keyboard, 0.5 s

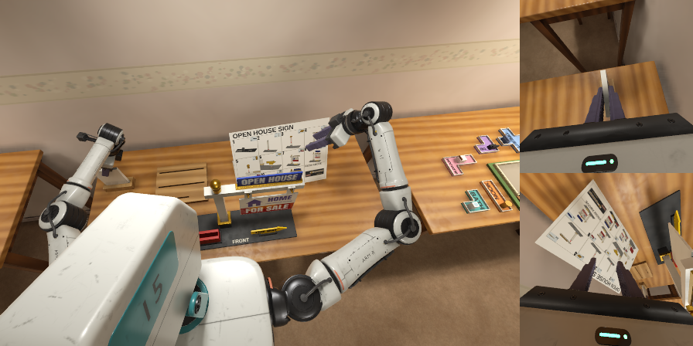R 209 695 534, -44 85 28, -54 0 -84, 50. L -619 877 506, -50 86 -7, -13 0 99, 12. Base. Camera 1008, 2 87 50, 100 -2 0

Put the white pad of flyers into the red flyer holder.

L> d12 r56 w9 e5 x4
